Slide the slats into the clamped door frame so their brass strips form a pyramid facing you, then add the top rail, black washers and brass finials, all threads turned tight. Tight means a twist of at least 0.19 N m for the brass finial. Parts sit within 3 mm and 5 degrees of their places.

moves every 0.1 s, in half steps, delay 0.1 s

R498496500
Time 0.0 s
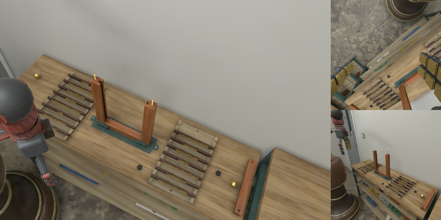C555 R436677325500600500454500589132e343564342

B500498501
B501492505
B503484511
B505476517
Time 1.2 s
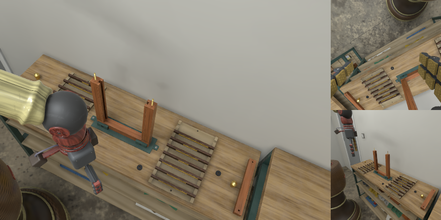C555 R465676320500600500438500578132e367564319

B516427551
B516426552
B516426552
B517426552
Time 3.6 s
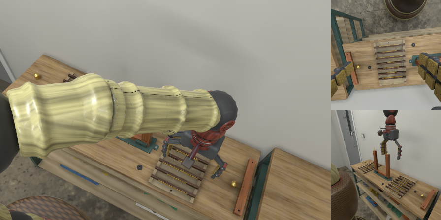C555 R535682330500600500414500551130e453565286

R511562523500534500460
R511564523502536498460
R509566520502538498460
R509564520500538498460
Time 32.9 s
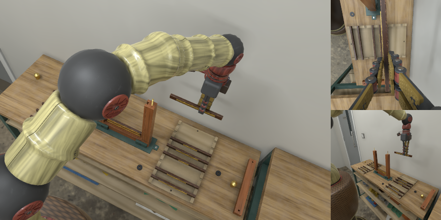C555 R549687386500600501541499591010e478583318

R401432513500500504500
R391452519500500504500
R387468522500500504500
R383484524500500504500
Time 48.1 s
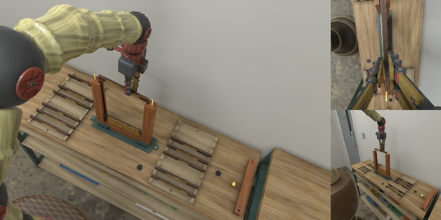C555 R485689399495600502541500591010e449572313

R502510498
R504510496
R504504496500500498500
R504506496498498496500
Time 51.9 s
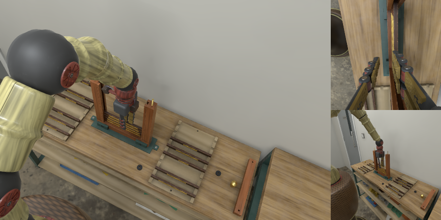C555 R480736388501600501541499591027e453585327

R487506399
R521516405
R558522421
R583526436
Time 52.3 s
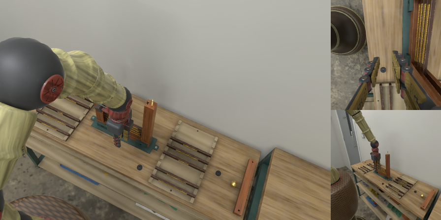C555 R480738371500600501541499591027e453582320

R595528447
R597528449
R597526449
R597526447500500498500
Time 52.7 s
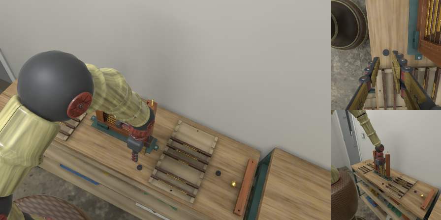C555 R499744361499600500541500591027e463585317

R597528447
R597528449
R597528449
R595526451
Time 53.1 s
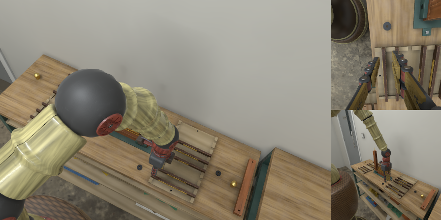C555 R518750350499600501541500591027e476590315

R590526452
R584524456
R566518463
R545510474
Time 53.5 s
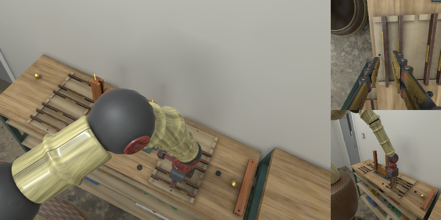C555 R536756341499600501542500591027e489597311

R523502487
hold
hold
hold
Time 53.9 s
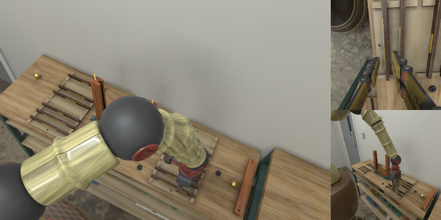C555 R541757338500600501541500591027e492599310

hold
R498498500
R498498502
R496496502
hold
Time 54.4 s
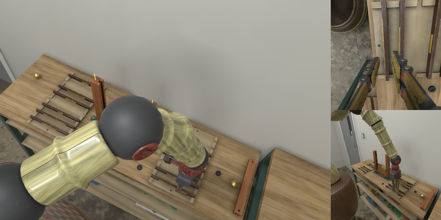C555 R541757339500600500541500591027e492599310

hold
hold
R498510498
R500524498
R498536498
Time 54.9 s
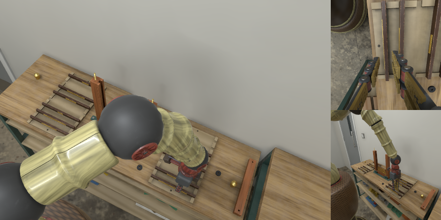C555 R540758339500600500541499591027e493599310

R500538500
R498530498
R498520498500500500473
R496508498
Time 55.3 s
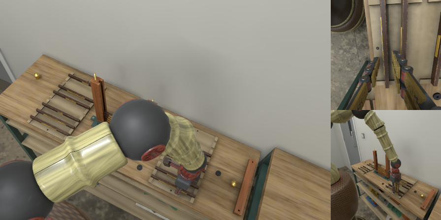C555 R541765339500600500541500591027e496605312

R496502500
hold
R498498500
hold
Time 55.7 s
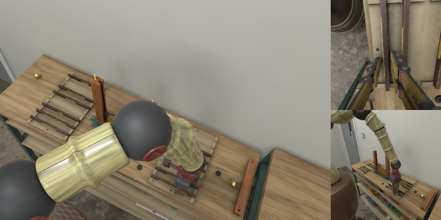C555 R541767339500600500541500591017e497606313

hold
hold
hold
R498472498
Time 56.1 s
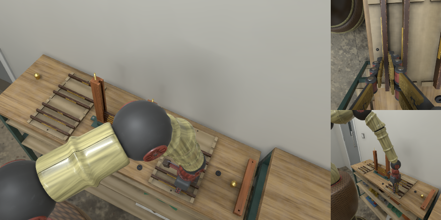C555 R541767339500600500541500591010e497606313

R498444500
R498410508
R495394514
R497382522500500500500
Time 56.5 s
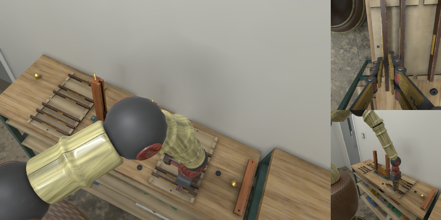C555 R541755340500600501541499591010e490596309

R499382526
R499382528
R497380528
R499378528
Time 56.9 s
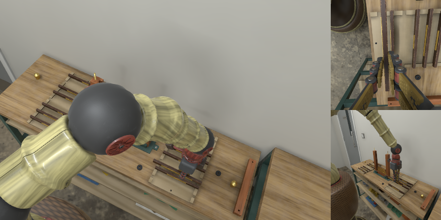C555 R540735344501600501541499591010e482587306

R497380528
R497380528
R495382528
R490382532
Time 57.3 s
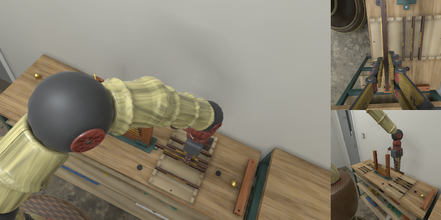C555 R540711350501600500542499591010e472578302

R482386537
R470392545
R453402552
R439418561500500502500
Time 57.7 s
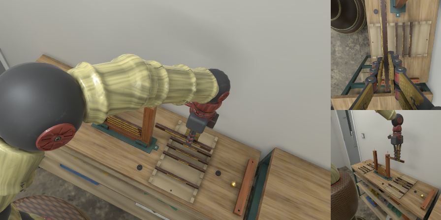C555 R536687358501600500542500591010e461570299

R427434566502500504500
R414456570
R408470572502500504500
R404484569
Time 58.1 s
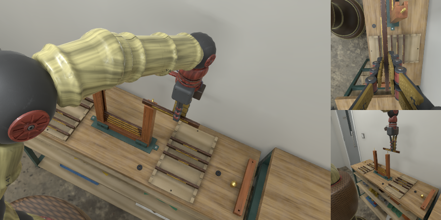C555 R521675372499600500542500591010e454568301

R402492569502500504500
R403498567
R402500569502500504500
R404502569502500504500
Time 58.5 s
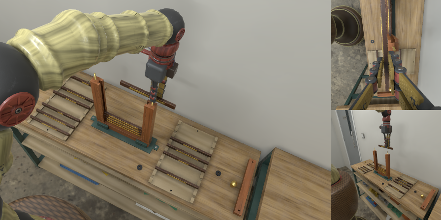C555 R502674387498600501542500591010e449568304

R409510566504500504500
R434540549504500504500
R461570526
R488576507
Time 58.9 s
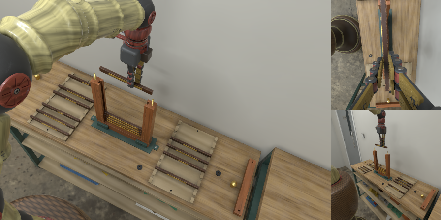C555 R487677398497600501542500591010e447569309

R502558500
R504528496
R502508494
hold
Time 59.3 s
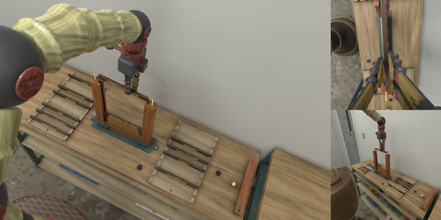C555 R485689400495600502542500591010e448572313

hold
hold
hold
R502498496
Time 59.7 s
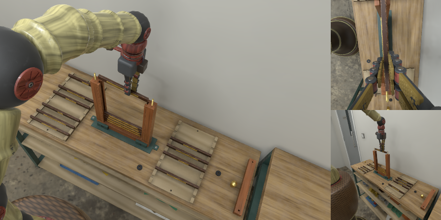C555 R485689399496600502542500591010e448572313

R502498496
R502498496
hold
hold
R500506498
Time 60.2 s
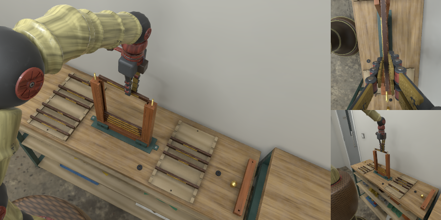C555 R486689399496600502542500591010e448572313

R500512498
R502512496
R506502496
R506504496498498496500
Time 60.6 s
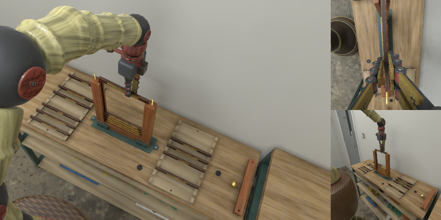C555 R486692399496600502542500591010e449573314

R504510498498498492500
R500528500498498494500
R502552500
R502580500500500498500
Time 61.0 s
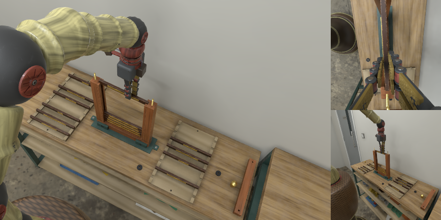C555 R486698399499600500541500591010e449574317

R502598500
R500608500
R500608500
R500608498
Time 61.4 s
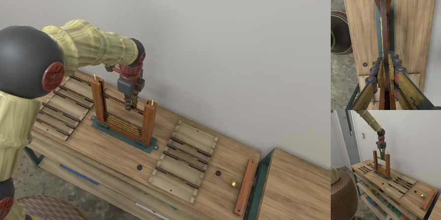C555 R486716399499600500541500591010e452579323

R500604498
R500588498
R498568498500500498500
R500542498
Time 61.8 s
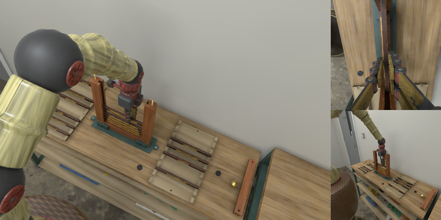C555 R485737399500600500541500591010e456589333

R500522498502500500517
R500506496
R502500496500500500500
hold
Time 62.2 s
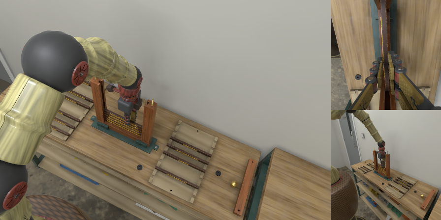C555 R485741399500600501541499591011e458592336

R500500498
hold
hold
hold
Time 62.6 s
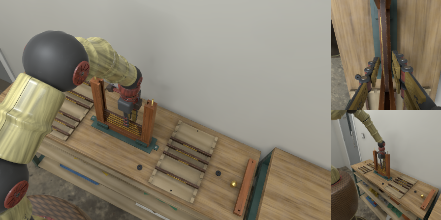C555 R485742399500600500541500591027e458592336

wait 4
R500494496
hold
hold
R500498498
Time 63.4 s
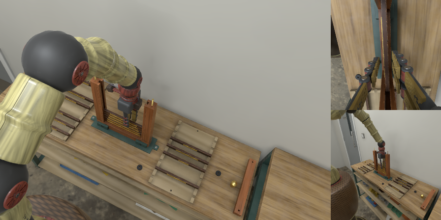C555 R485741399500600500541500591027e457592336

hold
R500494498
R500472496
R496448490
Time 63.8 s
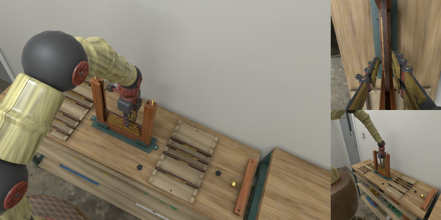C555 R485741399500600500541500591027e457592336

R482444463
R461456430
R444478409
R434494409
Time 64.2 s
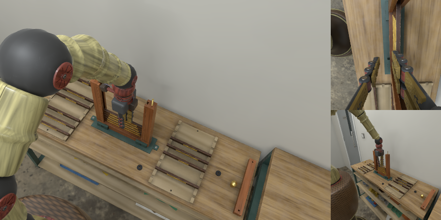C555 R480732390501600501541499591027e453584327

R417514440
R403526483
R395536521
R396538541
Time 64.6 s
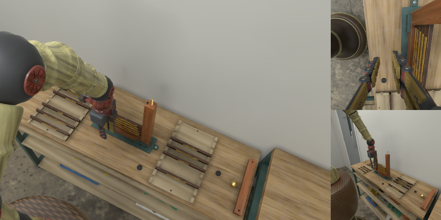C555 R462735380501600501541499591027e445580321

R399538549
R399538549
R399538549
R399538549
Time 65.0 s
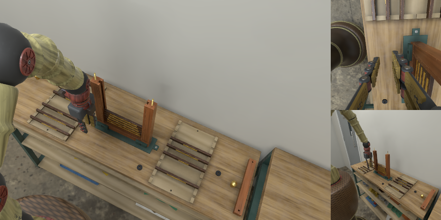C555 R442744390501600500541500591027e437586331

R399536551
R399536553
R401536551
R408534546
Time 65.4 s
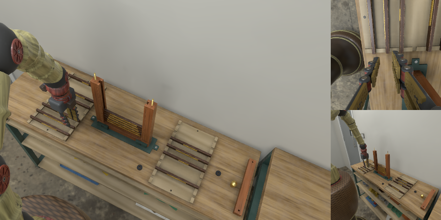C555 R421752401501600500541500591027e426594342

R426526534
R449518526
R475508513
hold
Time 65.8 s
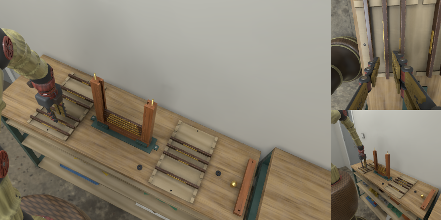C555 R408757408501600500541500591027e418601348

hold
R500496498502500500500
hold
hold
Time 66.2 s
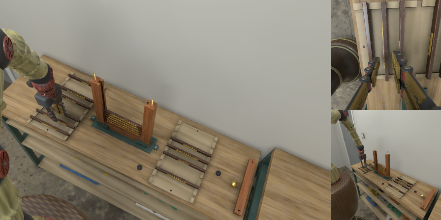C555 R408757408501600501541499591027e417601349

R502510498
R504522498
R504534496
R502536498
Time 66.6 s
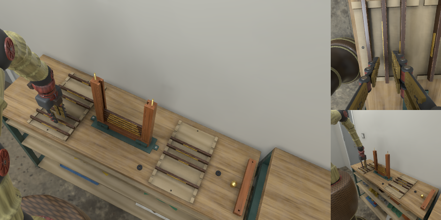C555 R408761408501600500541499591027e417603350

R502532496
R502520498502502500473
R502508498
R500502498500500500500
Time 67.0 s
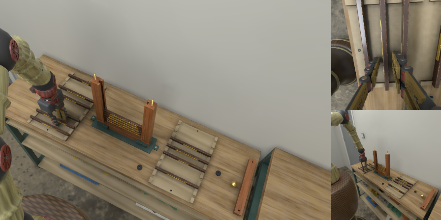C555 R408767408501600501542499591027e417608353

R500498498
hold
hold
hold
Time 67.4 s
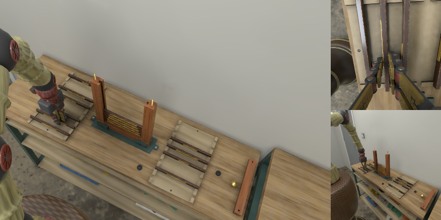C555 R408767408501600500541499591011e417608354

hold
hold
R500472498
R502444498
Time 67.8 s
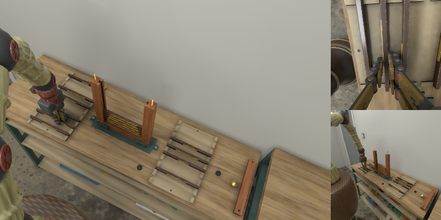C555 R408767408501600500541499591010e417608354

R506410500
R512394501
R516384507
R518382509
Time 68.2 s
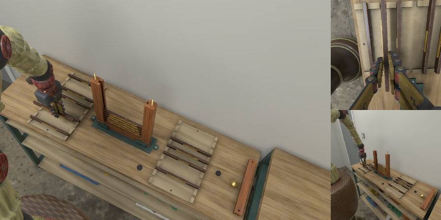C555 R409750409501600501541499591010e418598346

R519382511
R519380511
R520380509
R518380509
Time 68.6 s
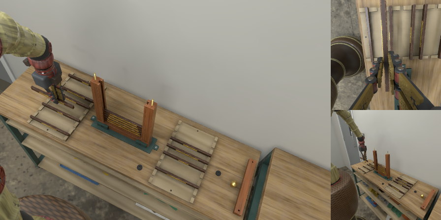C555 R413726411501600501541499591010e422586336

R520380509
R522380509
R528382507
R536386504
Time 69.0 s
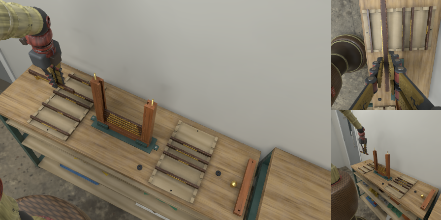C555 R417703413501600501541499591010e424577326

R550392498498500502500
R564400495
R583416488500500502500
R595434481
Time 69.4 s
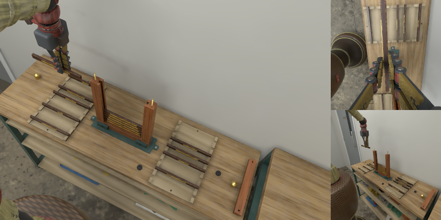C555 R428682414499600500541500591010e428571317

R605454475500500502500
R609468473
R614484470500500502500
R614492468
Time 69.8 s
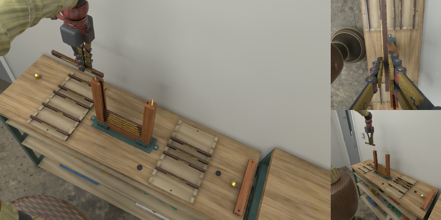C555 R452674408497600501541501591010e436568310

R614498466502500500500
R614498468502500500500
R614502468
R608510469500500500500
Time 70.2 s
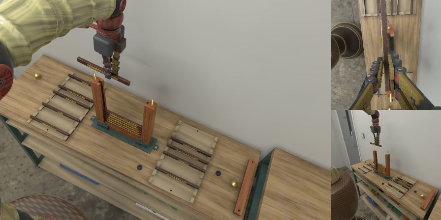C555 R474674402495600502541500591010e443568308

R579542476500500500500
R547570486
R516574495
R502556500
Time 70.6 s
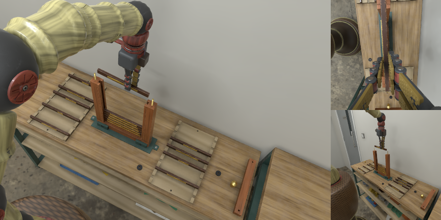C555 R486684399495600502541501591010e447570311

R496526500
hold
hold
hold
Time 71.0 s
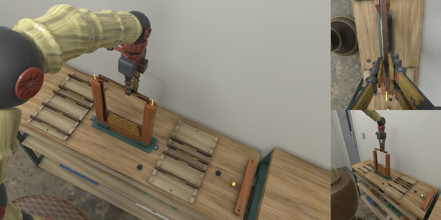C555 R486689399496600502541500591010e448572313

R500508498
R500516498
R502514496
R504504496500500498500
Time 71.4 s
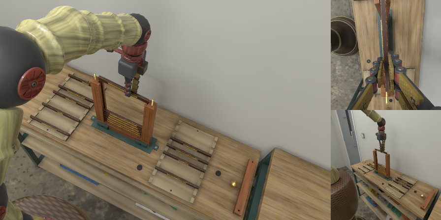C555 R486692399496600501542501591010e449573314

R504502496498500496500
R502510498498498492500
R500526498498500494500
R500546498
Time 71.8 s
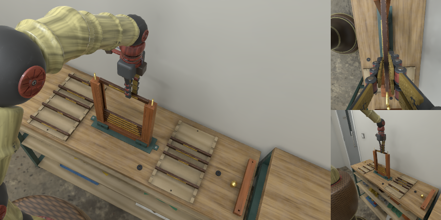C555 R486693399499600500541500591010e448573315

R502572498
R500590498500500498500
R500598498
R498600498
